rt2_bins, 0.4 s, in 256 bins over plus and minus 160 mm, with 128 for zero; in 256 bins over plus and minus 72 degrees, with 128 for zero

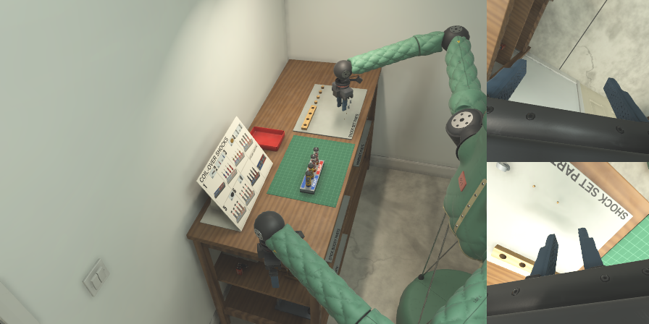R 470 -734 109, 0 0 -100, -46 89 0, 30. L 821 257 231, 0 0 -100, 0 100 0, 110. Base. Camera 755 1018 1395, 10 -73 -67, -99 -3 -12

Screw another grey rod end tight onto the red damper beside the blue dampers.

0 111 91 123 128 128 157 185 128 128 128 128 128 128 0 128 128 128
